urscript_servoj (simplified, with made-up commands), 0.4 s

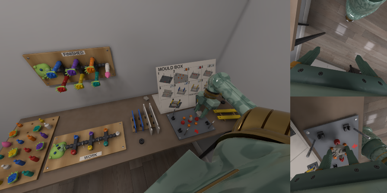R joints -19 48 38 101 119 -137 -29, 255 -532 70, -6 25 -97, -93 34 14, 40. L joints 14 117 -46 135 98 -51 130, 252 436 130, 2 -2 -100, -99 13 -2, 110. Torso joints 341. Base. Head -36 44. Camera 131 -48 581, 58 -42 -70, -59 -81 0
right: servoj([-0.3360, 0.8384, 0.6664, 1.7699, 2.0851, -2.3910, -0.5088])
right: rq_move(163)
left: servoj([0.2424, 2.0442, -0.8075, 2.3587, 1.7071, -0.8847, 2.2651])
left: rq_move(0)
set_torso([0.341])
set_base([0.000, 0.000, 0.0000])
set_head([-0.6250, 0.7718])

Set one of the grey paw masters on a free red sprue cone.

right: servoj([-0.2967, 0.7942, 0.6379, 1.7375, 2.0240, -2.3843, -0.5746])
right: rq_move(176)
set_base([0.000, 0.000, 0.0001])
